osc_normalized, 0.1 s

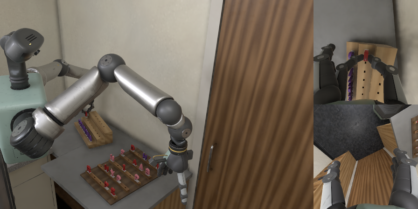R 501 -451 1297, 0 0 -100, 0 100 0, 126, tips 0 -75 145, 23 74 147, 0 74 147, -23 74 147. L 422 754 975, -11 20 -97, 99 13 -8, 5, tips 0 12 144, 23 -79 144, 0 -10 146, -23 -89 140. Base. Camera 101 -1130 2006, 38 81 -45, 92 -40 5

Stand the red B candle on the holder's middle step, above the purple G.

[0.000, 0.000, 0.000, 0.000, 0.000, 0.000, -1.00, 0.000, 0.000, 0.000, 0.000, 0.000, 0.000, 0.000, 0.000, 0.000, 0.000, 0.000, 0.000, -0.002, 0.000, -0.013, 0.000, 0.000, 0.000, 1.00, 0.000, 0.000, 0.000, 0.000, 0.000, 0.000, 0.000, 0.000, 0.000, 0.000, 0.000, 0.000, 0.000, 0.000, 0.000]
